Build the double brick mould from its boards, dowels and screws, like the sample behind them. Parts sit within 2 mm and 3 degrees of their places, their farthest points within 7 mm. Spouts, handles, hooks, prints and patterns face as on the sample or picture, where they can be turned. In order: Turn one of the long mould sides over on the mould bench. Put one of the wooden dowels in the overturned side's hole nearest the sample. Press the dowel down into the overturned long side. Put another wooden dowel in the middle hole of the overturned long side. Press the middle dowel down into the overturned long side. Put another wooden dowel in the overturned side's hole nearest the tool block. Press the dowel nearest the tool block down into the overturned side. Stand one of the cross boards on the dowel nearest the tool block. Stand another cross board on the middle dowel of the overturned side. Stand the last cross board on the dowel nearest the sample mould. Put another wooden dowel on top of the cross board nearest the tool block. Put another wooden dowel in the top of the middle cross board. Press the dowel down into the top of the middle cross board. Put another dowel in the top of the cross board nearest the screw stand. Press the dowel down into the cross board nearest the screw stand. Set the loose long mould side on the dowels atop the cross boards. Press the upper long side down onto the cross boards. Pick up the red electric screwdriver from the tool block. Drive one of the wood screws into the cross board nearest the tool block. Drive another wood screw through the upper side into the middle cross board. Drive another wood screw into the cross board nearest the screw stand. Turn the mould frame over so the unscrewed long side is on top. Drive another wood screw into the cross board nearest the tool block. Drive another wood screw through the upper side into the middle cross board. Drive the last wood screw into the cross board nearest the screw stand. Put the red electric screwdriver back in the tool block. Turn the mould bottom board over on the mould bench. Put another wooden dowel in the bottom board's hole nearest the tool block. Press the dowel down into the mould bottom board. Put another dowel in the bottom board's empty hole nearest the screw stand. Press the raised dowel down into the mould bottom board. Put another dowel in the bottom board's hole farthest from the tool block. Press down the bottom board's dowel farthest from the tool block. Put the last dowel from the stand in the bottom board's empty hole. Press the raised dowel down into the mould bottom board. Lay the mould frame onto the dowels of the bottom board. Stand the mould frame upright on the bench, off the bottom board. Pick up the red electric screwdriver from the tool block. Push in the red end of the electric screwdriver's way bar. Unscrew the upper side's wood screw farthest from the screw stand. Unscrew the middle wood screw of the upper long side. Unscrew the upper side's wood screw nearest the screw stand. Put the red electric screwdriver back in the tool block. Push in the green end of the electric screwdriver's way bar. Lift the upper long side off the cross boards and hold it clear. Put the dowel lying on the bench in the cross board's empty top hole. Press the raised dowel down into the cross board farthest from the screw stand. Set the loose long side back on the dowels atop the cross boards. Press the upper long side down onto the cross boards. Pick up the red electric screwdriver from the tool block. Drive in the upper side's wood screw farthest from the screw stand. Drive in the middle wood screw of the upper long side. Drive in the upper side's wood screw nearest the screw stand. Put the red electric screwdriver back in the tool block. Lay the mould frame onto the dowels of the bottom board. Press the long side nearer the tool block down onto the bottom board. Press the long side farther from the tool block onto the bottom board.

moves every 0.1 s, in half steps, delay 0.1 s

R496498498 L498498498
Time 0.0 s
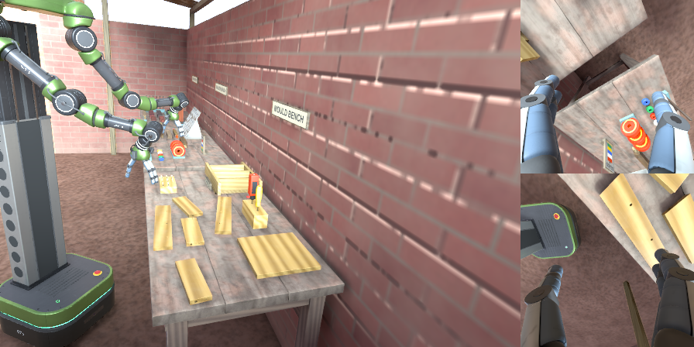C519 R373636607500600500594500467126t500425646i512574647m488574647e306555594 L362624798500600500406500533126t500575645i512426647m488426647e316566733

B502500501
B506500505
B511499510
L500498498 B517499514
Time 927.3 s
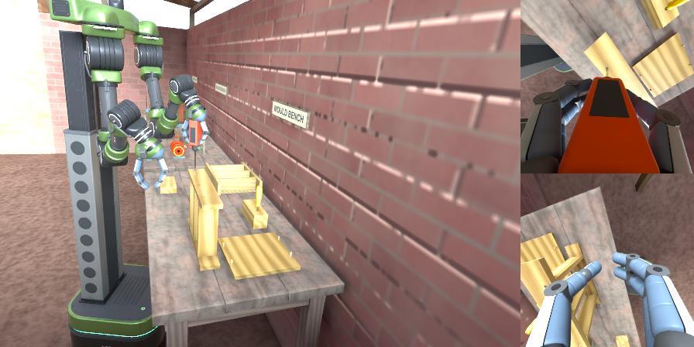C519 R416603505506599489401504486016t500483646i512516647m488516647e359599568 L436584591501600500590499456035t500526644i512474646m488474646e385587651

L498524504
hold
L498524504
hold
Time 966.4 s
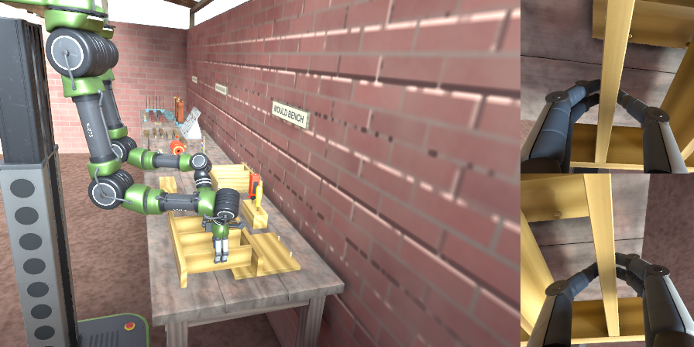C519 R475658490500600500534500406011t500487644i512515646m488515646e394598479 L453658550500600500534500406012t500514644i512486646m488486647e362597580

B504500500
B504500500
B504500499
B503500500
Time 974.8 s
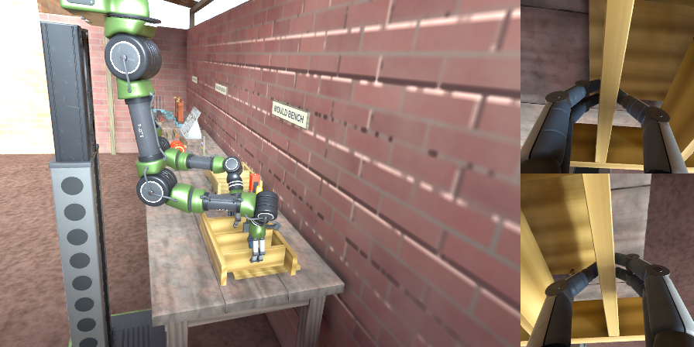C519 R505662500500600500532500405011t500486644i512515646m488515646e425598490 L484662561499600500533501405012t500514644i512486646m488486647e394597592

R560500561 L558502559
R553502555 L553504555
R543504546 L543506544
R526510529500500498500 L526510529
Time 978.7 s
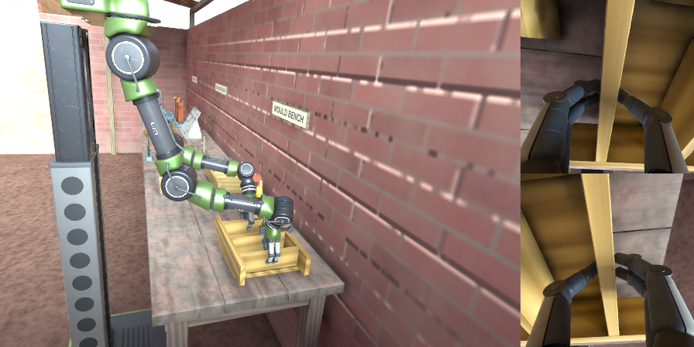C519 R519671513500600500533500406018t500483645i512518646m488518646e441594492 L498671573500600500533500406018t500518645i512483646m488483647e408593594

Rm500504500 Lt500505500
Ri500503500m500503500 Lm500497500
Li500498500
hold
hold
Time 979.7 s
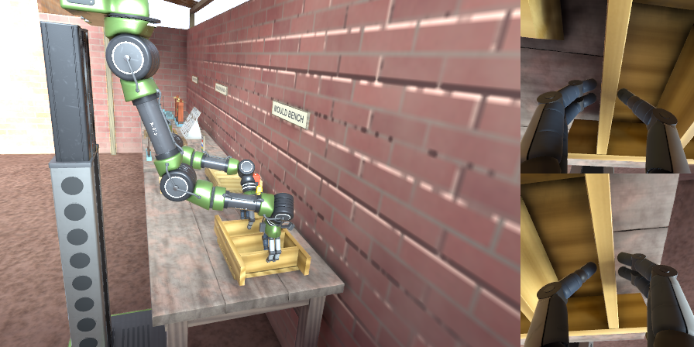C519 R519667514500600500533500406030t500476645i512523646m488523646e440594493 L498667574500600499533500406030t500524645i512477647m488477647e407593594

R535430524500510500500 L546432501503488488500
R571454544500520500500 L584458499505480480500
R596476559500526500500 L612478499505474476500
R604488564500528500500 L622490501506472474500
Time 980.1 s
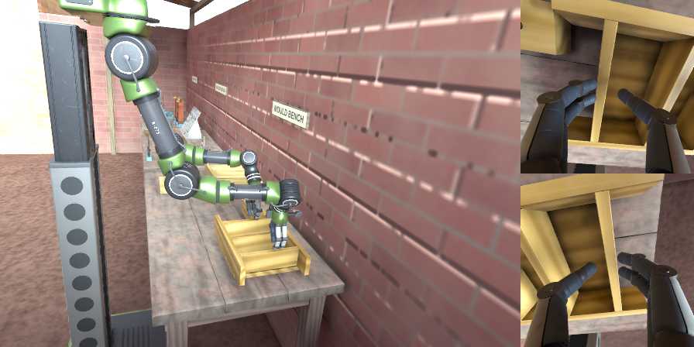C519 R527656518500600500526500403030t500476645i512523646m488523646e444593494 L507656574508600502541499409030t500524645i512477647m488477647e409593594

R598492558500528500500 L614494499504474474500
R581492551500524500500 L596494500505478476500
R548492533502516498500 L558494499503486482500
L524494501
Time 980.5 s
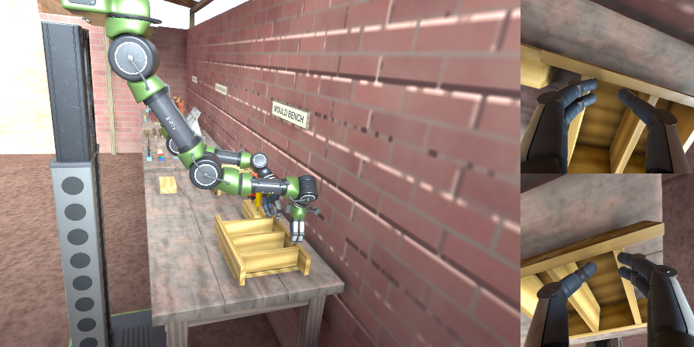C519 R544655528499600499511499401030t500476645i512523646m488523646e460585498 L527655574521598507553494416030t500524645i512477647m488477647e420588592

hold
hold
hold
hold
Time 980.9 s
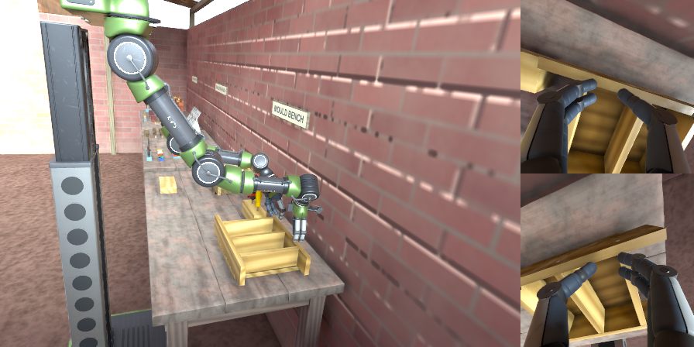C519 R545655529500600500509500400030t500476645i512523646m488523646e462583499 L529655574523597508555493416030t500524645i512477647m488477647e421587591

hold
R500498500 L500498500
R500498498 L500498500
hold
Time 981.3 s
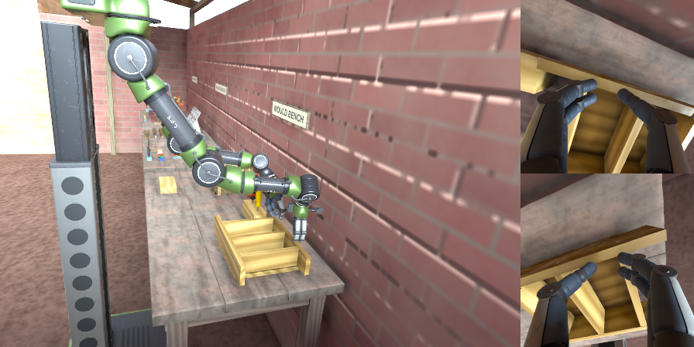C519 R545655529500600500509500400030t500476645i512523646m488523646e462583499 L529655574523597508555493416030t500524645i512477647m488477647e421587591

hold
hold
R498512502 L498512500
R496524502 L498524500500498500500
R496530502 L498532500
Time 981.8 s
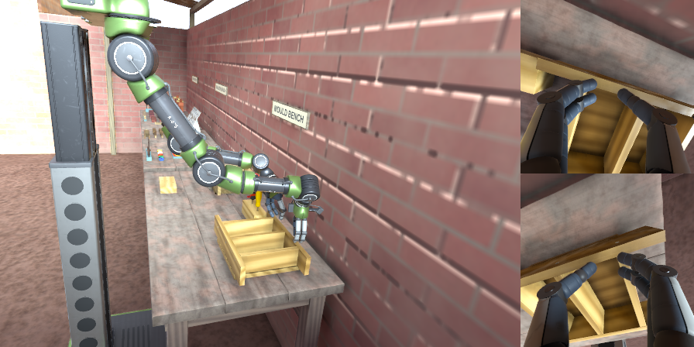C519 R546655529500600500509500400030t500476645i512523646m488523646e462583499 L529656574523597508555493416030t500524645i512477647m488477647e422586591

R498528500 L498528500
R498524500 L496526500
R498522500 L496524500
R496528500498500500500t500500501 L496530500
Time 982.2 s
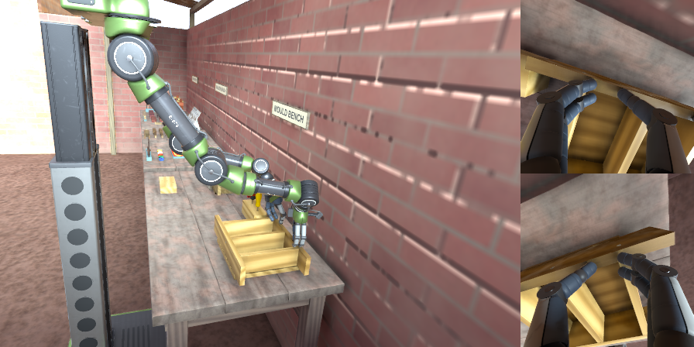C519 R546660529500600500509500400029t500476645i512522646m488523646e464582499 L530660574523597508555493417030t500523645i512477646m488477647e423585591

R496534500 L496536500t500501501i500500501
R496536500t500504499i500497499m500497499 L496536500
R496540498t500508498i500493499m500493499 L494540500
Rt500512497i500489498m500490498
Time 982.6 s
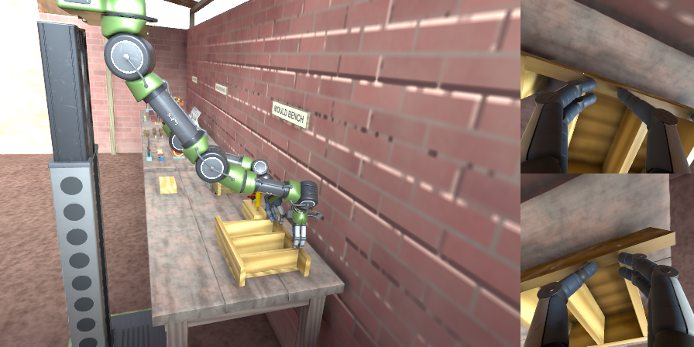C519 R546661530501600500509500400028t500477644i512523646m488523645e467579500 L530661573525596508555492417029t500523645i512477645m488477647e425584591

R496536496t500515495i500487497m500488497 L494538500i500501502
R496522496t500512497i500489498m500492498 L494524500t500502502
R496502496t500503500i500495501m500498500 L494508500t500499500i500500501m500503499
R496476498t500495503i500502503m500504502 L496484500t500494499i500503500m500506498
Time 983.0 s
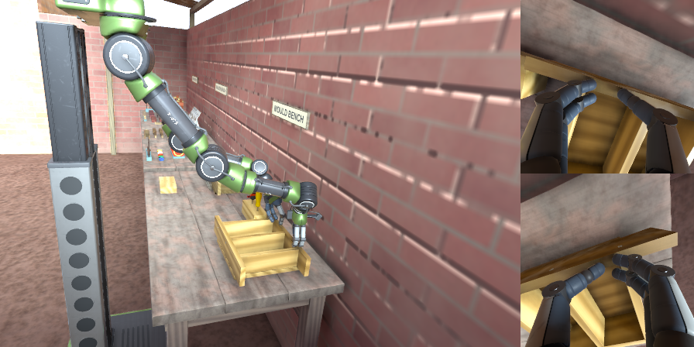C519 R546662529501600500509500400004t500491640i512513642m488511643e466581499 L530661574525596508555492417029t500523645i512477646m488477647e424585591

R490454499t500492503i500505503m500506502 L488464499t500491497i500506499m500507498
R457448486t500487505i500510504m500510503 L455454489t500493498i500505499m500504499
R414458473i500509502 L413458477t500505501i500498501m500495501
R384474463t500493502 L382474471
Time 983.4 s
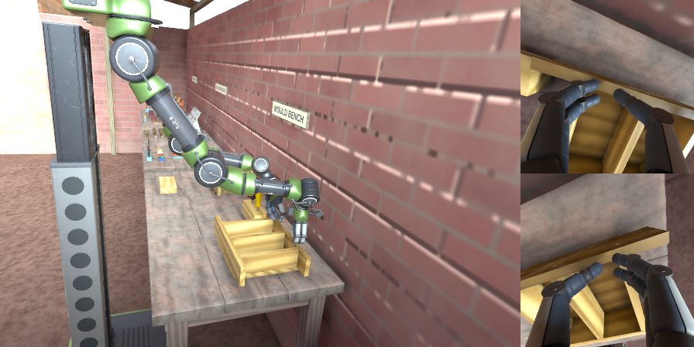C519 R545657529500600499509499400016t500483643i512517645m488517645e461584499 L529657573523597508555493417018t500516643i512481645m488483645e420588591

R375480459i500503500 L374482467t500507502
R379488459 L378490469
R383494459m500501500 L380496467
R384500461 L382500469
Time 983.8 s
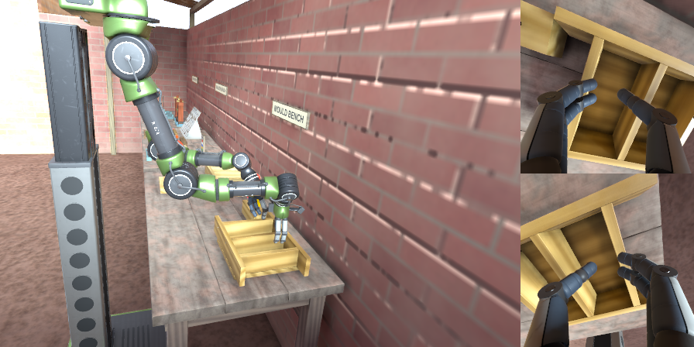C519 R524653522501600500509500400029t500476645i512523646m488522647e440595494 L508653567524597508555493417029t500523645i512477647m488477646e399596591

R382502461 L380502467
R379504459 L378504467
R384504461 L380506469
R392506464 L390506472
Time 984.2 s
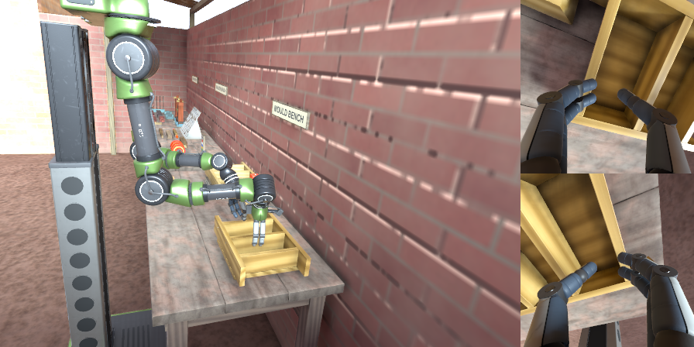C519 R504653515501600500509500400030t500476645i512523646m488523647e419599491 L487654562524597508555493417030t500524645i512477647m488477646e380599594

R408510469 L406510475
R439520480 L439518484
R469530490 L469530492
R492532496 L492532498
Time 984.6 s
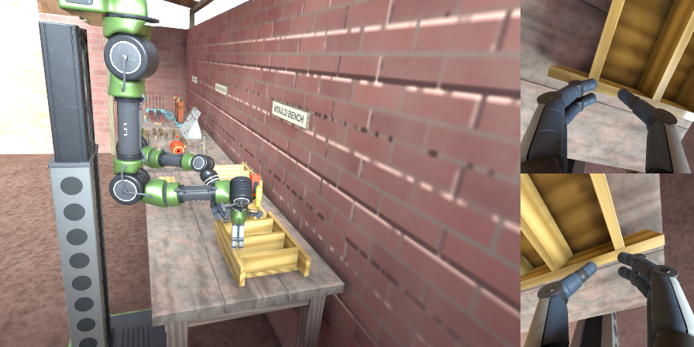C519 R487656509500600500509500400030t500476645i512523646m488523647e402599491 L470656557524597508555493417030t500524645i512477647m488477646e366599598

R500530500 L498532500
R500526500 L500526500
R498524500 L498526500
R496524500 L496524500
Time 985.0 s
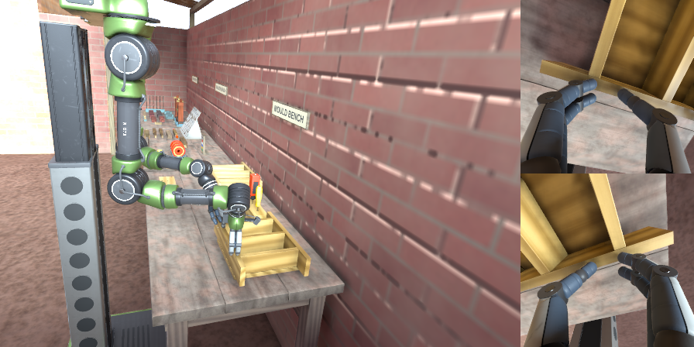C519 R487660509500600499509499400029t500476645i512523646m488523647e402599491 L470661557523597508555494417030t500524645i512477646m488477646e367599598

R498528498t500499501 L496530500
R498534498 L498536500t500501501
R498538498i500500501m500499500 L498540500t500498500i500501501m500502500
Rt500503500i500497500m500496499 Lt500492498i500506499m500506498
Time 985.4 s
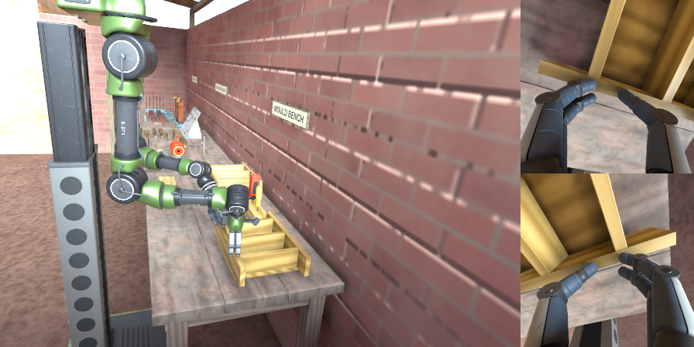C519 R487661509501600500509500400029t500478644i512524646m488523647e403599491 L470661557525596508555492417030t500523645i512477645m488477646e367599598

R498536496t500508498i500492499m500492497 L496536502t500486496i500511499m500511497
R498522496t500513496i500488498m500488496 L496524502t500482494i500514498m500513496
R498504496t500515495i500486497m500489496 L494506504t500484495
R498480500t500512496i500487498 L492480506t500491498i500504499m500503499
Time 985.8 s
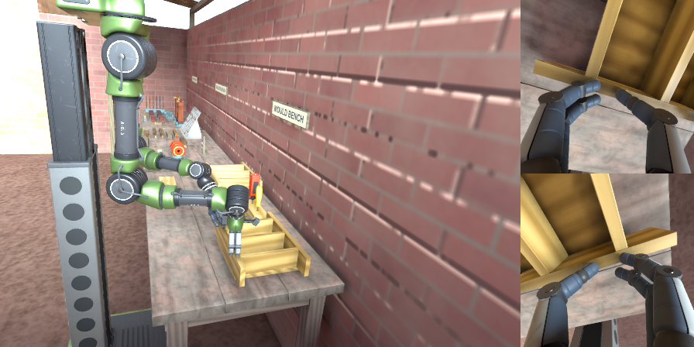C519 R487661509501600500509500400021t500482642i512524644m488516644e403599491 L470662556526596506555491417016t500518642i512485644m488486644e367599598

R498450504t500503500i500492500m500499500 L496450506t500502502i500497501m500496501
R498414504t500485506i500509504m500513504 L498414504t500516506i500488504m500487504
R496394500 L496396502i500488504
R496388500 L496388500t500511504
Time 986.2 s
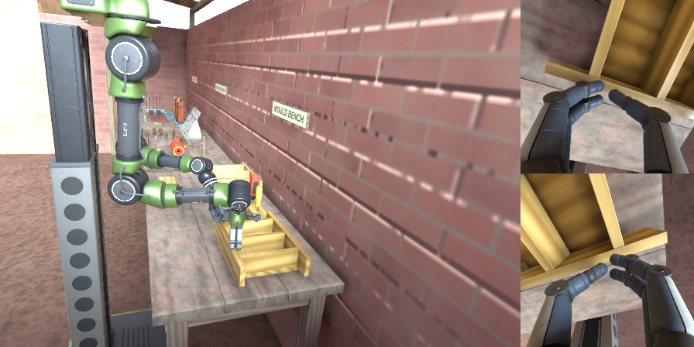C519 R487655509500600499509499400006t500489641i512513643m488512643e402600491 L470655557523597507555493417010t500513642i512486644m488486644e366599598

R498396498i500504501 L498396498
R498428500 L500428500
Rt500499500 L498464500
R498490500
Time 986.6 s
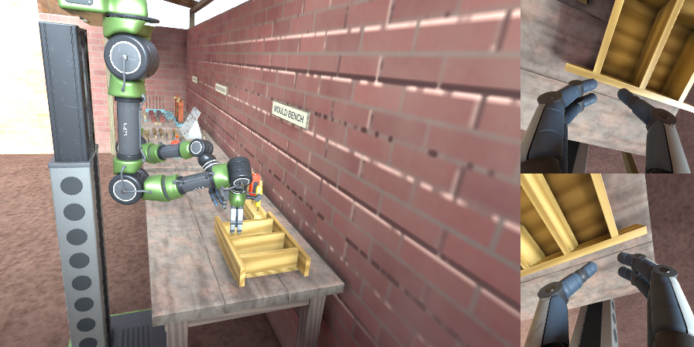C519 R487637509501600499509499400029t500477645i512523646m488523646e404599491 L469638557524597508555493417029t500524646i512477647m488478646e367599598

hold
hold
L498500500
hold
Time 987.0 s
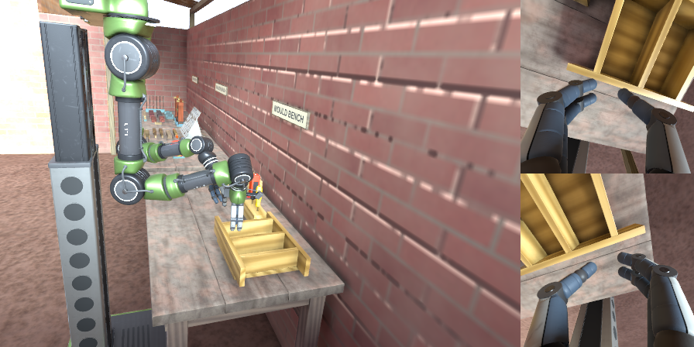C519 R487636509500600499509499400029t500476645i512523646m488523646e404599491 L469636557523597508555493417030t500524646i512477647m488478646e367599598

hold
R498502500 L498502498
L498500498
R496500500
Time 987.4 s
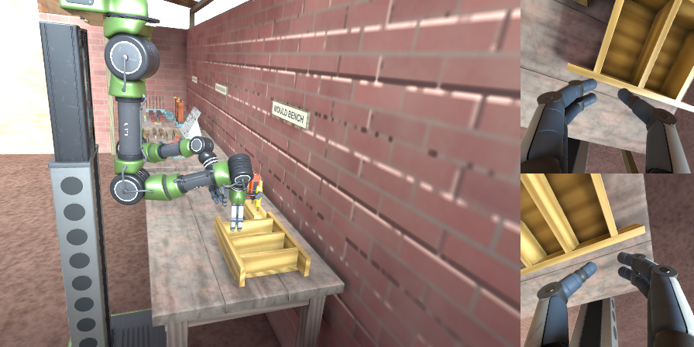C519 R487636509500600499509499400029t500476645i512523646m488523646e404599491 L469637557523597508555493417030t500524646i512477647m488478646e367599598

hold
L498500500
hold
hold
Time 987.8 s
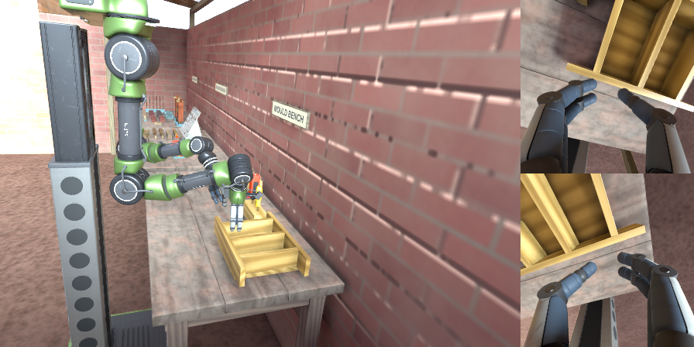C519 R487636509500600499509499400029t500476645i512523646m488523646e404599491 L469637557523597508555493417030t500524646i512477647m488478646e367599598

hold
hold
hold
hold
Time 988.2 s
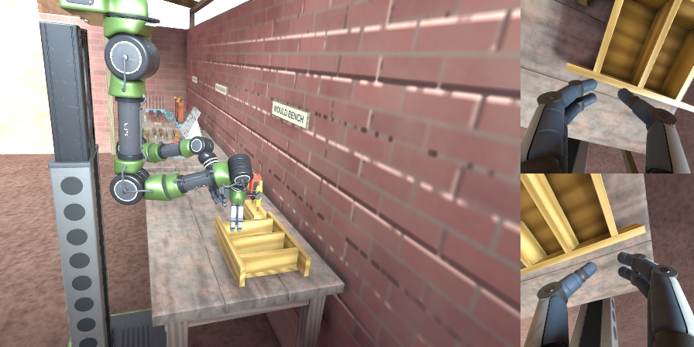C519 R487636509500600499509499400029t500476645i512523646m488523646e404599491 L469637557523597508555493417030t500524646i512477647m488478646e368599598

done
